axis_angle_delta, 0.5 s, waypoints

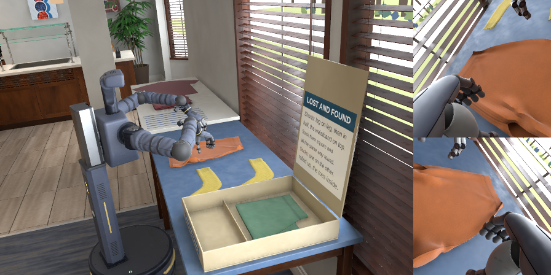R 460 -247 98, 0 3 -100, 96 29 1, 62, tips 15 9 125, 21 85 125, 4 85 125, -12 86 122, -27 88 109. L 574 15 98, -2 -2 -100, -56 83 -1, 62, tips 15 -9 125, 21 -86 125, 4 -86 125, -13 -86 121, -27 -88 109. Base. Camera -498 -1887 938, 48 79 -38, 84 -54 -9

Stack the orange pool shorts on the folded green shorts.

right position: 5.7 5.8 -0.9; rotation: 0.12 -0.01 -0.99 34.5; gripper: 6.2; thumb: 0.0 0.0 0.0; index: 0.0 0.0 0.0; middle: 0.0 -0.1 0.1; ring: 0.0 0.0 0.0; little: 0.0 -0.1 0.0
left position: 2.5 -2.4 -1.0; rotation: -0.13 0.11 0.98 24.9; gripper: 6.2; thumb: 0.0 0.0 0.0; index: 0.0 0.0 0.0; middle: 0.0 0.0 0.0; ring: 0.0 0.0 0.0; little: 0.0 0.0 0.0
base: 0.0 0.0 0.0
